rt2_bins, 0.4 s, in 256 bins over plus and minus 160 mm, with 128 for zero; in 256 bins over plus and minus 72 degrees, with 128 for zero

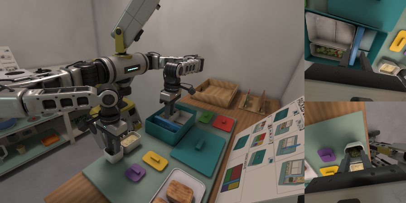R 276 -290 65, 0 0 -100, -100 1 0, 33. L 357 -26 111, 1 0 -100, 0 -100 0, 30. Base. Camera 607 -533 449, -51 74 -44, 81 58 4

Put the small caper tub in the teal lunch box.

0 128 128 141 128 128 128 157 149 176 142 128 128 163 186 128 128 128
